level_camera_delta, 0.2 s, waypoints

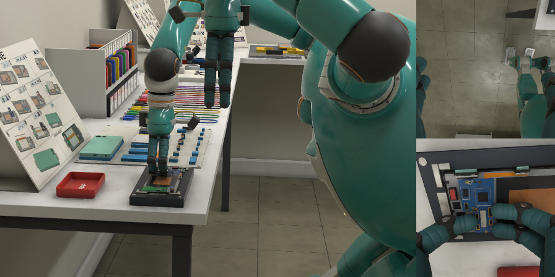R -94 466 1431, -1 100 1, -7 0 -100, 14, tips 0 -17 130, 12 14 131, -12 14 130. L 24 213 1088, 0 100 0, 9 0 100, 126, tips 0 75 145, 12 -74 147, -12 -74 147. Base. Camera 1251, 1 26 96, 100 -2 0

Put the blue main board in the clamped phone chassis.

R500499500499500499504t500497499i500502500m500502500 L500500501 B499500500
